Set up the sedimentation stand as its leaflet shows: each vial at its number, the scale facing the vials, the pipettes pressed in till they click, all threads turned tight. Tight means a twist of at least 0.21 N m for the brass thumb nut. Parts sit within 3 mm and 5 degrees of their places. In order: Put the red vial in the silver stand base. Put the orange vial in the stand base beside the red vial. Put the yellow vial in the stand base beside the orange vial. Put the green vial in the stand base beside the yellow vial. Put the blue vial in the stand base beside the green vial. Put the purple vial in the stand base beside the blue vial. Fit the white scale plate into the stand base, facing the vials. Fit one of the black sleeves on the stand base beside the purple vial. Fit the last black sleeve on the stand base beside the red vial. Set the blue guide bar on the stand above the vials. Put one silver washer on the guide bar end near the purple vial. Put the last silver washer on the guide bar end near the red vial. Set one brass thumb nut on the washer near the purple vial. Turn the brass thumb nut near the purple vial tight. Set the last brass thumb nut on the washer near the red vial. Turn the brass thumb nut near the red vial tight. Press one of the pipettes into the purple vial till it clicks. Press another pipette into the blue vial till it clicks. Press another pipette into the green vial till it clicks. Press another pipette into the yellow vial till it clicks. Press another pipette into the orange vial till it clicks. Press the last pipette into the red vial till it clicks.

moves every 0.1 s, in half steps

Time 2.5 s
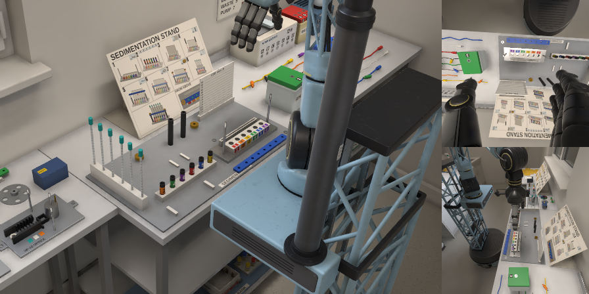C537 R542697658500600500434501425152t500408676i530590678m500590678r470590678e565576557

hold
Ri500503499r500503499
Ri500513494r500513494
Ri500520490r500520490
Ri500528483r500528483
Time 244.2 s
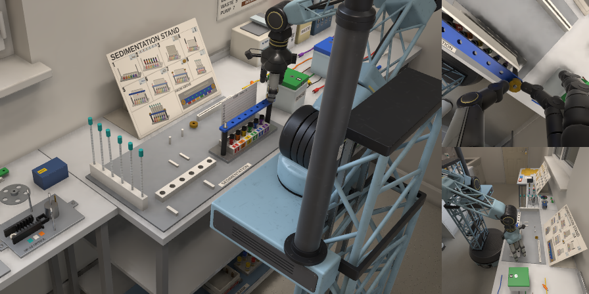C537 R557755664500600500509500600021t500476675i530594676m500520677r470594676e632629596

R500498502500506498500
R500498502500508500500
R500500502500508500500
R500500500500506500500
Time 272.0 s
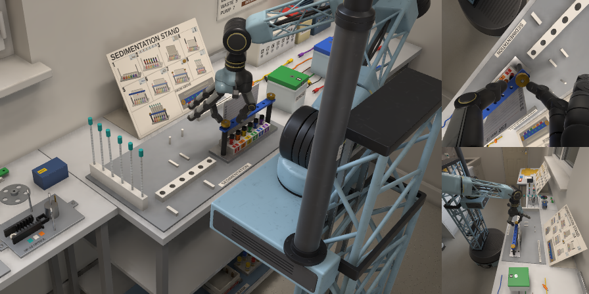C537 R521753624500600499400500502038t500471676i530622660m500532679r470625657e626639606

R473500522m500488498
R458502506m500490498e464506528
R457502490m500500499e467504524
R481500479m500504501e484500509
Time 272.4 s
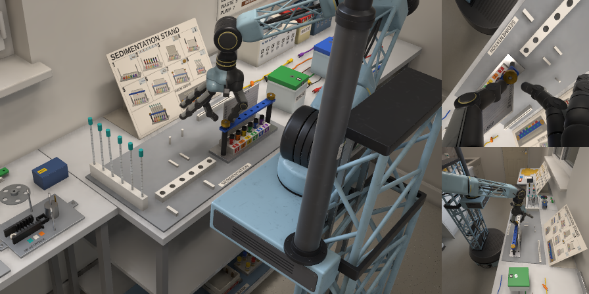C537 R514753625500600500400500502029t500470676i530622660m500523677r470625657e621640611

R501500476m500505501e504494496
R506500470e510494491
R500500468t500503499e504496496
R490500471t500504499
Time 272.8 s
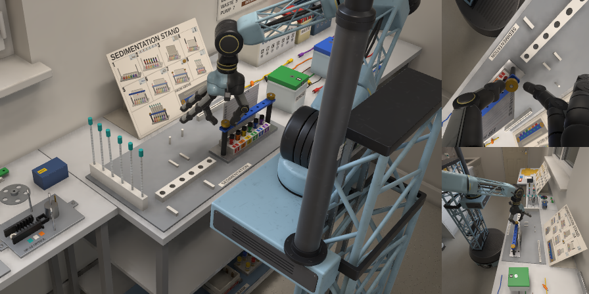C537 R515753619501600500400501502035t500467677i530622660m500526678r470625657e621638610

R486500473t500505499
R503500476t500506498
R525500481t500507498
R542500496e543502475
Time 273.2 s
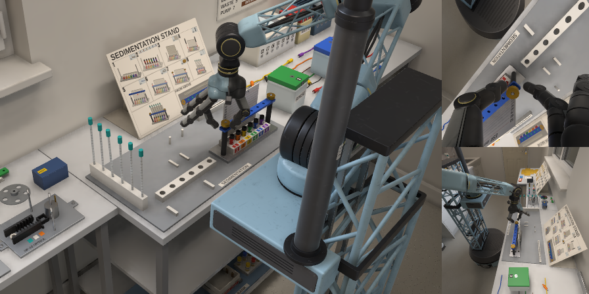C537 R517753615500600500400500502031t500472675i530622660m500526678r470625657e621636608

R543500510t500501500
R521500521t500498501
R499500524
R494502530
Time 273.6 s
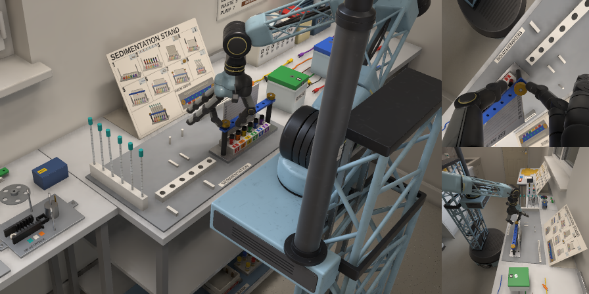C537 R520753618500600499400500502036t500472676i530622660m500532679r470625657e626638606

R500502532m500494498
R510500527m500493498
R511500523m500491498e512506497
R495500524m500489498e496510508
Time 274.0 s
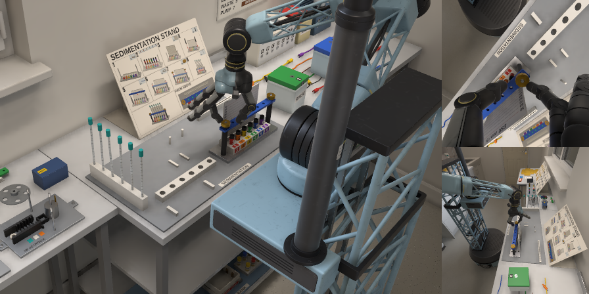C537 R521753624500600499400500502038t500471676i530622660m500532679r470625657e626639606

R475500521m500488497e477508519
R458500506m500490498e461502526
R457500490m500501500e463500522
R479500481m500504501
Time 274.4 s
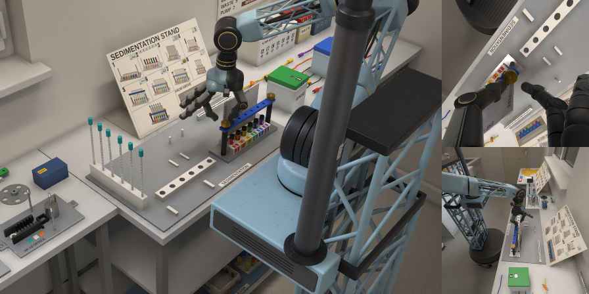C537 R514753625501600500400501502030t500470676i530622660m500523677r470625657e621640611

R501500476m500505501
R508500469m500503501
R502502466t500503499
R490502471
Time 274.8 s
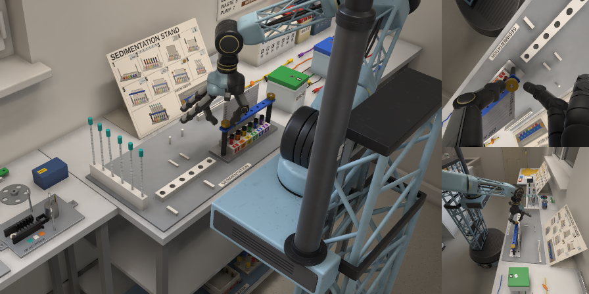C537 R515753619501600500400501502035t500468676i530622660m500527678r470625657e621638609

R486500473t500504499e492500506
R503500476t500505499e508500498
R525502481t500507499e527500484
R542500496e541498474
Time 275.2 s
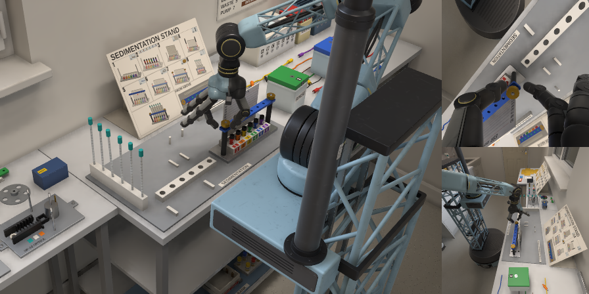C537 R517754615500600500400500502031t500472676i530622660m500527678r470625657e622637609

R541498510t500501500e541500474
R521500521t500498500e521502489
R499502524e500506504
R494502530e493508510
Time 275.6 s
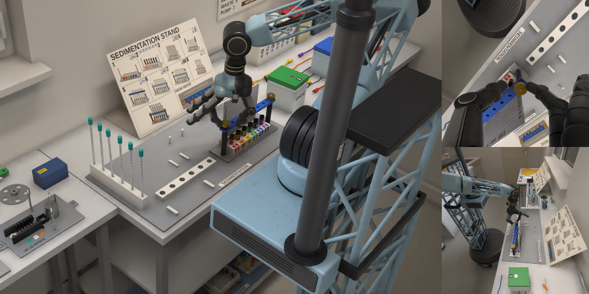C537 R520753618500600499400500502037t500471676i530622660m500532679r470625657e626638606

R500502530m500494499
R510500527m500493498
R512500525m500491498
R495500524m500490498
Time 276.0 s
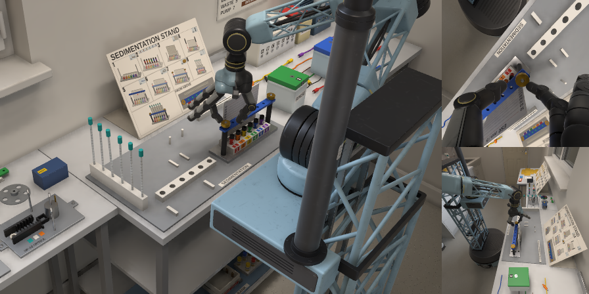C537 R521753624500600499400500502038t500471676i530622660m500532679r470625657e626639606

R475502519m500489497
R458502506m500491498e465508526
R457500492m500500501e465506524
R479500481m500504501
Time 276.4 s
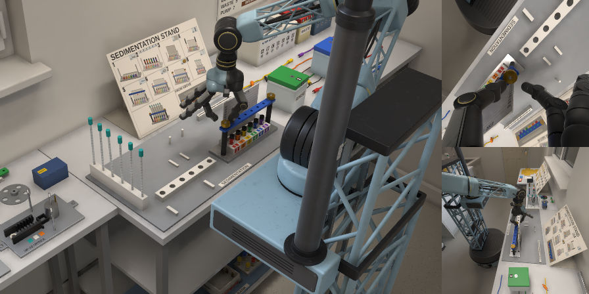C537 R514753625500600500400500502030t500470676i530622660m500523677r470625657e621640611

R501500476
R508500467t500502500
R502500466t500503500
R490502471t500504499
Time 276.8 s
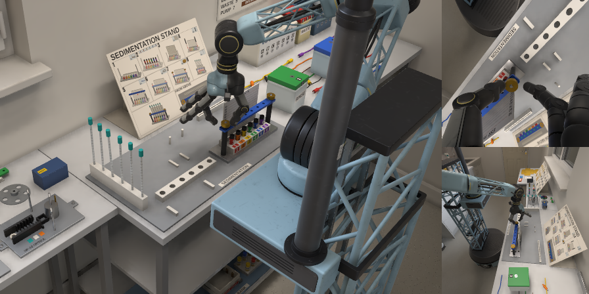C537 R515753619501600500400501502035t500467676i530622660m500526678r470625657e620638610

R486502475t500505499e492500504
R503502476t500506499e508504498
R523500479t500507499
R525498488t500506499
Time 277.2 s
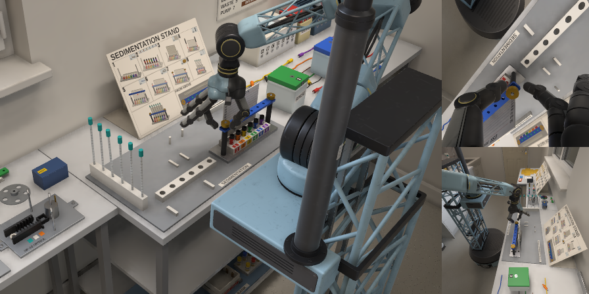C537 R517754615500600500400500502031t500472676i530622660m500527678r470625657e621637609

Rt500501500
Rt500498500
hold
hold
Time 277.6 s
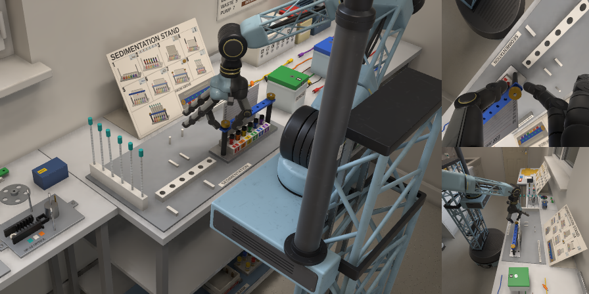C537 R518753615500600500400500502032t500471676i530622660m500527678r470625657e623637608

R518500507
R533502514
R523500519
R499500522m500499500e502510504
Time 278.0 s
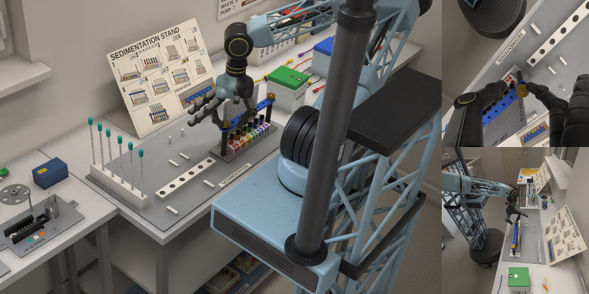C537 R521753617500600499400500502038t500471676i530622660m500532679r470625657e626637605

R492502531
R500502532m500493499
R510500527m500492499
R512502525m500490498
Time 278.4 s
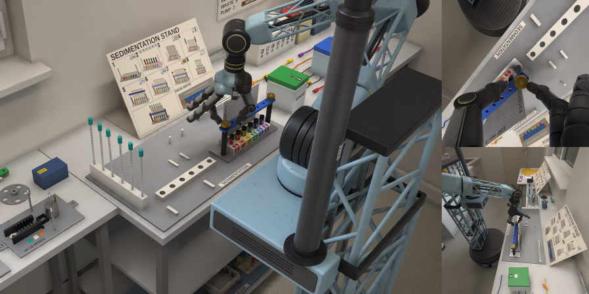C537 R521754622500600499400500502039t500471676i530622660m500534679r470625657e626639606

R497500524m500489498
R475500519m500488497e477508521
R458500506m500490498e466508528
R457502490m500499500e465504524
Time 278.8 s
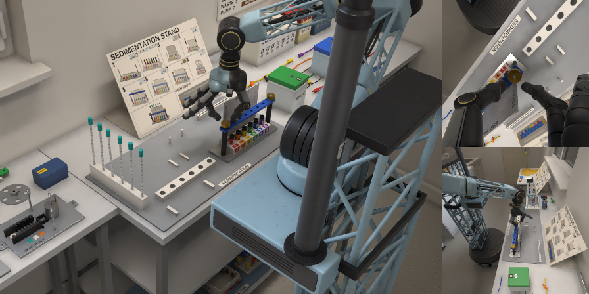C537 R516754625500600499400500503027t500471676i530622660m500522677r470625657e623640610

R479500481m500504501
R501500476m500505501
R508500469
R502500468t500503499
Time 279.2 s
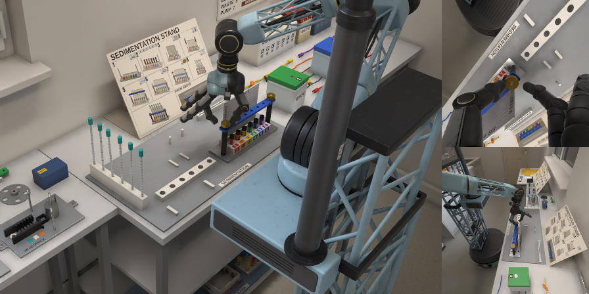C537 R516754621501600500400501502034t500468676i530622660m500526678r470625657e621638610

R490500471t500504499e496500502
R486500473
R503502476t500505499
R525500481t500506499
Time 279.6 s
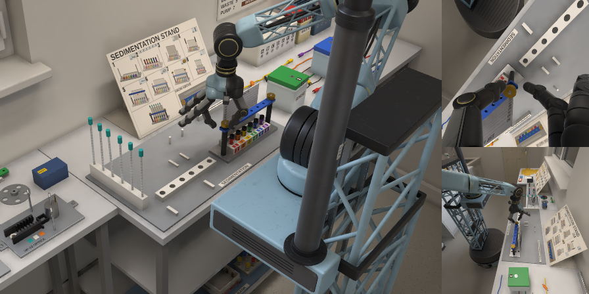C537 R515754616501600500400501502032t500470676i530622660m500526678r470625657e620638610

R542500496
R543500510t500501500e541502476
R521500521t500499500e523508491
R499500524e502512506
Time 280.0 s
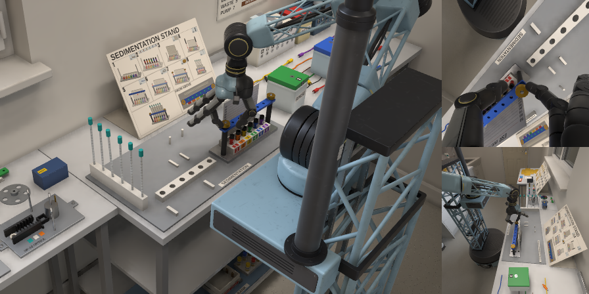C537 R521754617500600500400500502036t500472675i530622660m500532679r470625657e627637606

R494502530
R500502530m500493499
R510500527t500499500m500492498
R512500525m500490498
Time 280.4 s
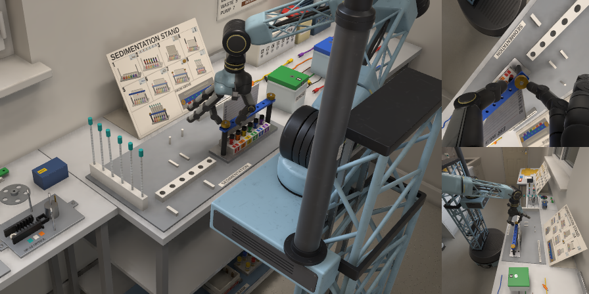C537 R521754622500600499400500502039t500471675i530622660m500534679r470625657e626639607

R495500522m500489497
R475500519m500488497e477508519
R458500506m500490498e465508526
R457502492m500499500
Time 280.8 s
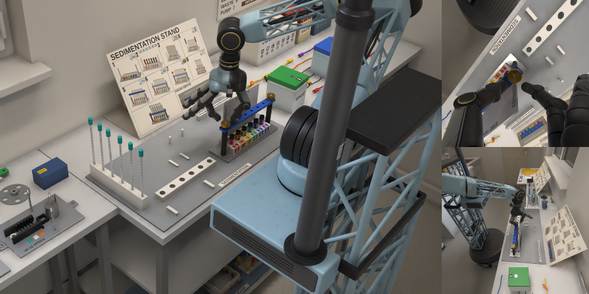C537 R516754625500600499400500503027t500471676i530622660m500522677r470625657e623640610

R479500481m500504501
R503500476
R508500469m500504501
R502500468t500503500
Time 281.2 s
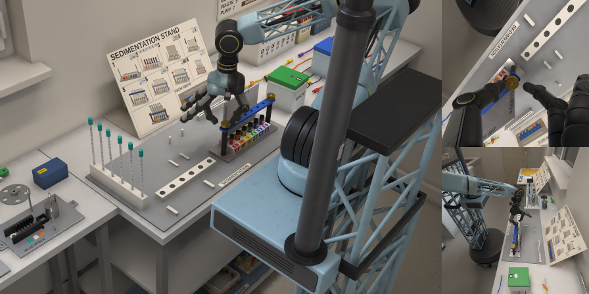C537 R516754621501600500400501502034t500468676i530622660m500526678r470625657e621638610

R490500471t500504500e496498502
R488500473e494502504
R503502476t500506499e508500496
R521500483500498502500e523496483
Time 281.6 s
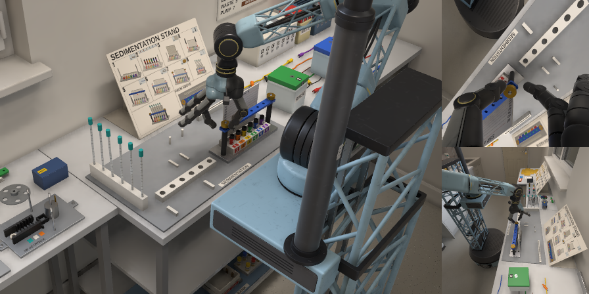C537 R515754616500600500400500502033t500471676i530622660m500527678r470625657e620638610

R525500509500484502500t500505499e527504486
R514502533500470500500t500500499e518520501
R502504534500462500500t500498500e508524508
R499504514500462500500e504522508
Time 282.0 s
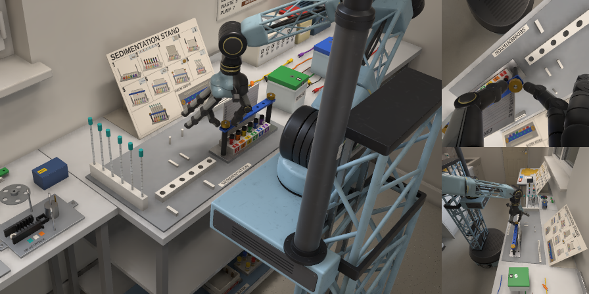C537 R518754620500600500402500482031t500472675i530622660m500527678r470625657e624640609

R500500500500464500500e504514506
R500502498500470500500
R500500500500482500500
hold
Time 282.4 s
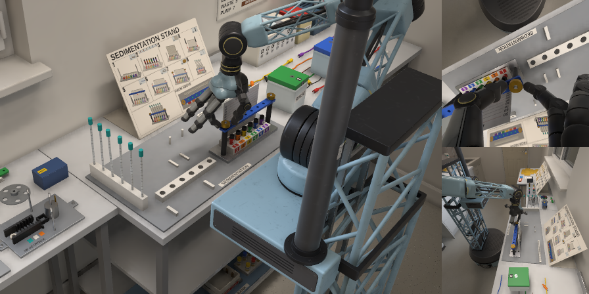C537 R518755620500600500406500465032t500471676i530622660m500527678r470625657e625643610

hold
hold
R498502500t500501500i500503497m500499500
R496504502t500504500m500495500
R496502502500502500500
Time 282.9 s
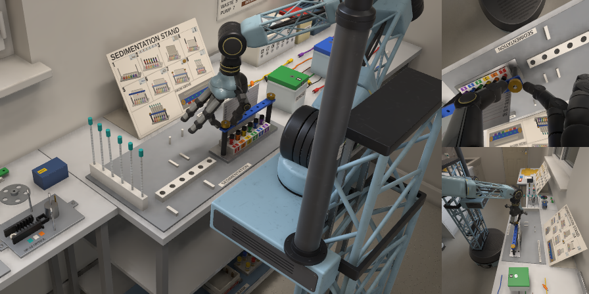C537 R517755620500600500406500465028t500473676i530621660m500524678r470625657e624643610

Rt500504500m500495500
R500498498500502500500t500499500m500495500
R500500498500502500500t500503499m500495498
R500500500500504500500t500511497i500501499m500484494r500495504
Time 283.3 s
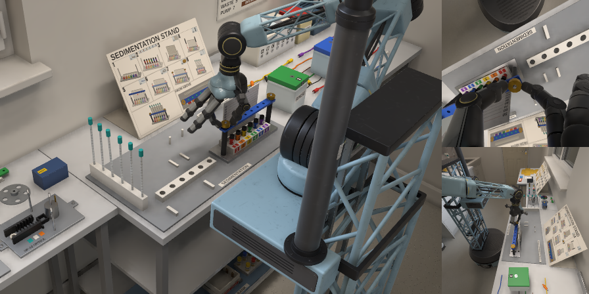C537 R517755620500600500406500467024t500474676i530621661m500521678r470624657e624642610

R500500500500506500500t500519493i500497503m500475488r500493506
Rt500520492i500493505m500472487r500493506
Rt500520492i500493506m500471487r500492506
Ri500492506r500492506
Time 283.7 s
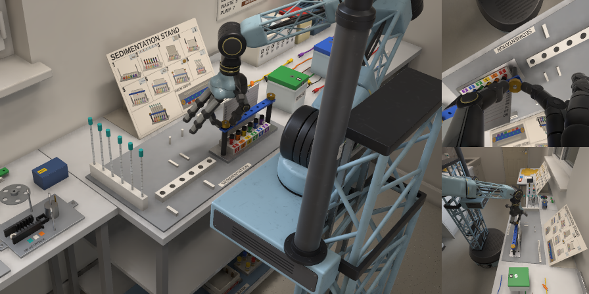C537 R517755620500600500405500469021t500476675i530613666m500520677r470615665e624642610

Ri500492505r500492506
Rr500492505
Rr500492505
Ri500494503r500493504
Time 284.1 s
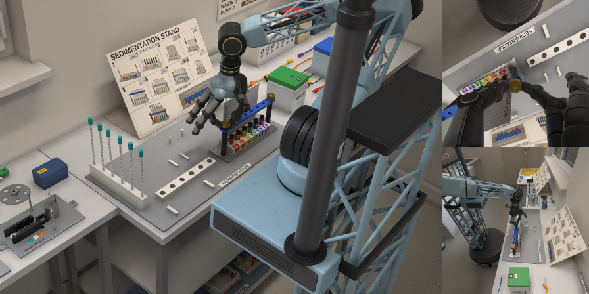C537 R517755620500600500405500469021t500476675i530605671m500520677r470606671e624642610

Ri500493504r500492504
hold
Ri500495502r500495503
Rr500495502
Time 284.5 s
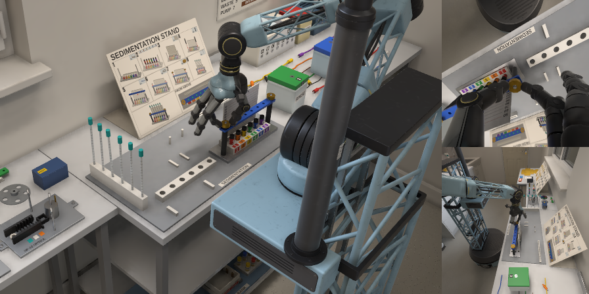C537 R517755620500600500405500469021t500476675i530598675m500520677r470598675e624642610

hold
Ri500497501
R500496498500514500500e498498498
R498496500500538500500
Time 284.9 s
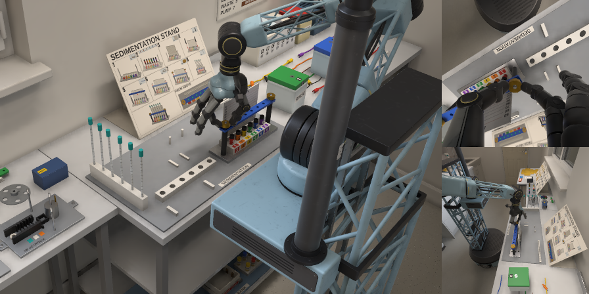C537 R517755620500600500403500475021t500476675i530595676m500520677r470595676e624642610

R498498500500558500500e490480495
R498498500500564498500e488478497
R500498500500560498500
R500498500500552500500e492480494
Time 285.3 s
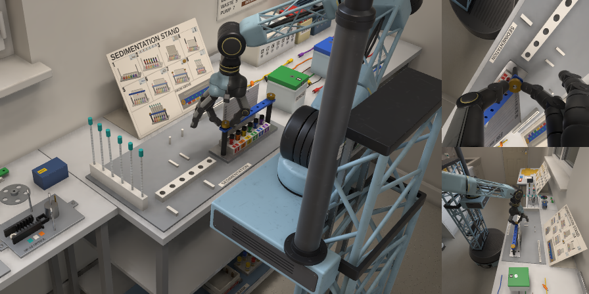C537 R517755620500600500401500517021t500476675i530594676m500520677r470595676e622638609

R500496500500544500500
R500496500500542500500e494486494
R498498500500540500500
R498498500500542500500
